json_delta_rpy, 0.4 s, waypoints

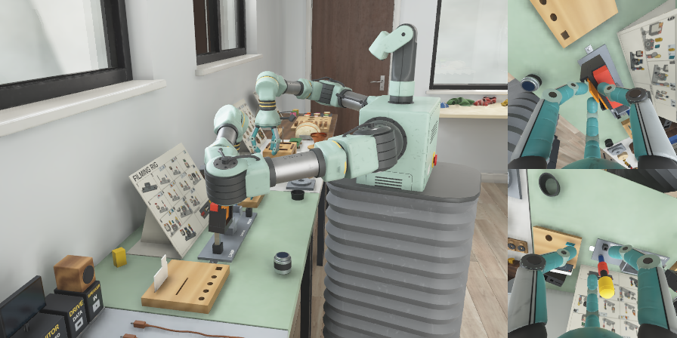R 511 -163 252, 0 0 -100, 0 100 0, 55, tips 0 -35 146, 31 18 147, -31 18 146. L 466 228 202, 15 -3 -99, 95 27 14, 18, tips 0 18 146, 14 -8 147, -15 -8 146. Base. Camera -171 1250 670, 44 -84 -30, -89 -46 -2

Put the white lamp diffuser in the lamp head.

{"right": {"position": {"x": 0.0, "y": 0.1, "z": 0.0}, "thumb": {"thumb_x": 0.0, "thumb_y": 0.1, "thumb_z": 0.0}, "index": {"index_x": 0.1, "index_y": 0.2, "index_z": -0.1}, "middle": {"middle_x": -0.4, "middle_y": 0.4, "middle_z": -0.1}}, "left": {"position": {"x": -2.7, "y": 4.5, "z": 28.9}, "thumb": {"thumb_x": 0.0, "thumb_y": 0.3, "thumb_z": 0.4}, "index": {"index_x": -0.4, "index_y": 0.2, "index_z": -0.5}, "middle": {"middle_x": -0.2, "middle_y": 0.0, "middle_z": 0.0}}}
